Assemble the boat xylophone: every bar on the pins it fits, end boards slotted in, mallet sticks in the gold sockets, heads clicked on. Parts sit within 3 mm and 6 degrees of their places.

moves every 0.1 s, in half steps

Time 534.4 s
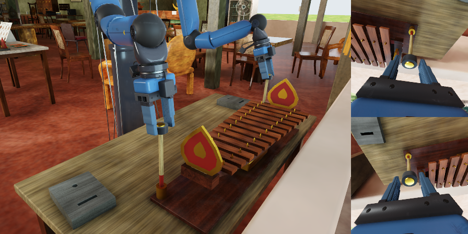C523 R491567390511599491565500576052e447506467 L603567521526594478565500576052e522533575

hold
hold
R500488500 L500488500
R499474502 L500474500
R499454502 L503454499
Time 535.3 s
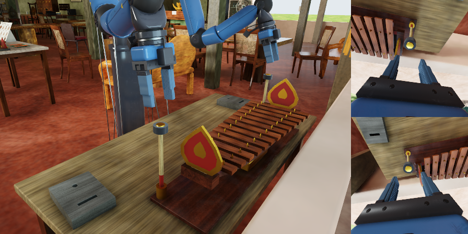C523 R490548392512599490565500576067e447507467 L605548520525594479565500576058e530531570

R500448506500500500500 L514452497
R499464504 L510466497
R499476504 L505476498
R499488502 L503488499
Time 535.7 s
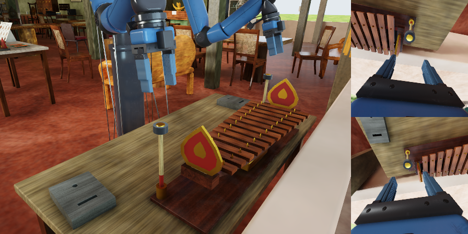C523 R490540392512599490565500576070e448506466 L608541520525595479565500576070e535529567

hold
hold
hold
hold
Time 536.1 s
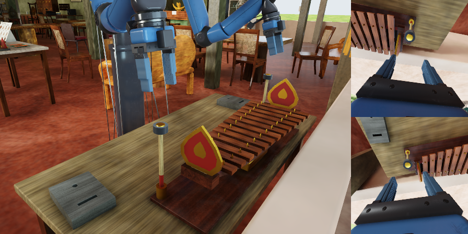C523 R490540392512599490565500576070e448505466 L608541520525595479565500576070e536529567

hold
hold
hold
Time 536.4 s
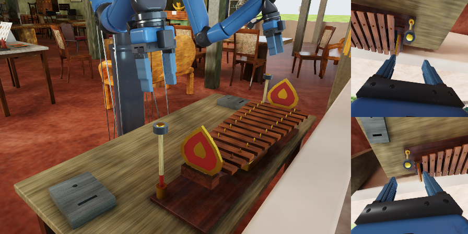C523 R490540392512599490565500576070e448505466 L608541520525595479565500576070e536529567

L500498500
done
